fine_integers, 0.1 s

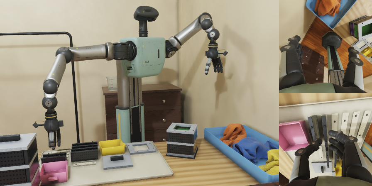R 105 -746 115, 0 1 -100, -83 56 0, 17, tips 0 -18 145, 23 17 147, 0 17 147, -23 17 146. L 481 202 446, 0 0 -100, 0 -100 0, 126, tips 0 76 145, 23 -74 147, 0 -74 147, -23 -74 147. Base. Camera 1373 -1315 607, -71 68 -17, 69 72 -3
10534,-74648,11484,-14786,27699,88,1738,0,-1810,14478,2303,1685,14677,0,1698,14659,-2303,1694,14642,48132,20164,44565,-31402,3,21,12610,0,7574,14486,2303,-7403,14656,0,-7403,14656,-2303,-7403,14656,0,0,0

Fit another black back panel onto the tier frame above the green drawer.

10389,-74846,10323,-14779,27730,32,1713,0,-1827,14524,2303,1719,14688,0,1656,14698,-2303,1724,14664,48173,20171,44535,-31410,2,36,12610,0,7574,14486,2303,-7403,14656,0,-7403,14656,-2303,-7403,14656,-8,-13,1
